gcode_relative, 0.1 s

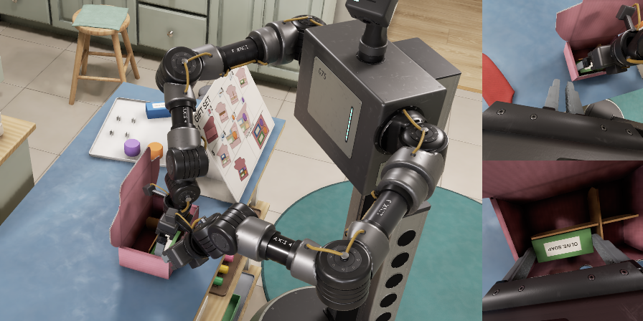R 555 -58 52, 14 -13 -98, -67 -75 0, 106. L 604 103 176, 25 -59 -77, -92 -40 0, 13. Base. Camera 1001 1154 1365, -37 -69 -62, -91 42 7

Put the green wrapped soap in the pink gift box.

T1 G91 G1 X-0.1 Y-0.1 Z-2.6 A0.0 B0.0 C0.0 S100.8
